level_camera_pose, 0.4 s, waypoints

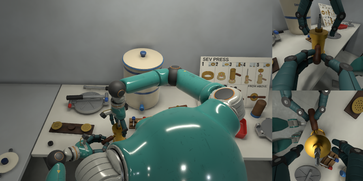R -69 789 677, 1 100 -1, -51 1 86, 76, tips 0 -47 145, 12 46 146, -12 46 147. L -135 828 621, 70 35 62, 66 1 -75, 12, tips 0 15 144, 12 -14 146, -12 -13 146. Base. Camera 906, 1 64 77, 100 -1 0
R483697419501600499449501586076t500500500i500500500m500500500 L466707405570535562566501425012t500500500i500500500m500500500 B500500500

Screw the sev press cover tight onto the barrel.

R483697419500600499402501522076i500501500 L466707405570535562566501425000t500488495i500508497m500511495
